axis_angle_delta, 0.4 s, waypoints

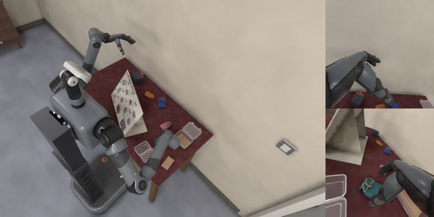R 416 -300 75, -13 19 -97, 78 62 2, 80, tips 17 -1 124, 28 95 125, 6 95 125, -13 41 67. L 572 199 507, 25 -75 -62, -97 -19 -16, 96, tips 17 13 122, 29 -106 123, 6 -107 125, -18 -107 121. Base. Camera -212 -679 1476, 48 32 -81, 66 -74 10

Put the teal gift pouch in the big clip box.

right position: 0.6 0.1 -3.9; rotation: 0.02 0.07 1.00 0.2; gripper: 7.9; thumb: 0.0 0.0 0.0; index: 0.0 -0.1 0.0; middle: 0.0 0.0 0.0; ring: 0.0 0.0 0.0
left position: 0.0 0.0 0.0; rotation: -0.44 0.29 0.85 0.1; index: 0.0 0.0 0.0; middle: 0.0 0.0 0.0
base: 0.0 0.0 0.0
